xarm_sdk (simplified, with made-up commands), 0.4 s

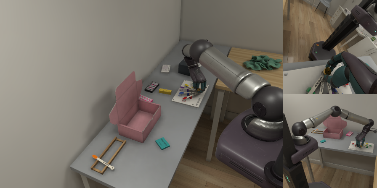R 507 -290 45, 0 0 -100, -94 35 0, 17, tips 15 30 124, 25 63 126, 6 60 125, -10 43 56, -22 42 51. Base. Camera -85 689 840, 60 -53 -59, -69 -72 -5
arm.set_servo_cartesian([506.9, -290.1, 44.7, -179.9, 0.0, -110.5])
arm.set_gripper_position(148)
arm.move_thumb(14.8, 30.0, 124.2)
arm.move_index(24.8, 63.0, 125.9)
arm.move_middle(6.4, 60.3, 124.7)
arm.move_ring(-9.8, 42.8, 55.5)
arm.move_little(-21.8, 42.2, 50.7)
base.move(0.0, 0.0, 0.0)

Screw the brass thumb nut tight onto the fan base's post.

arm.set_servo_cartesian([507.1, -290.8, 44.0, -179.8, 0.0, -110.5])
arm.set_gripper_position(254)
arm.move_thumb(14.6, 22.9, 124.3)
arm.move_index(24.8, 71.6, 125.9)
arm.move_middle(6.4, 68.5, 124.7)
arm.move_ring(-9.9, 42.6, 55.7)
arm.move_little(-21.8, 42.2, 51.7)
base.move(0.1, 0.0, 0.0)
